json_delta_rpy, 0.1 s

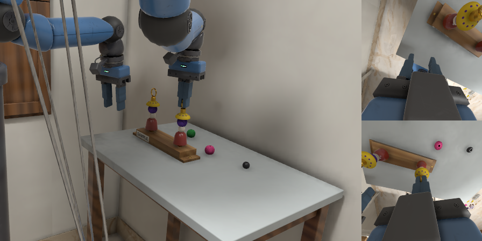R 453 100 159, 0 0 -100, 45 -89 0, 3. L 332 281 120, 12 4 -99, 32 -95 0, 41. Base. Camera -229 -681 411, 63 73 -28, 77 -63 9

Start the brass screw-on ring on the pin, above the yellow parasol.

{"right": {"rotation": {"roll": -0.1, "pitch": -0.1, "yaw": -12.4}, "grip": 0.00}}
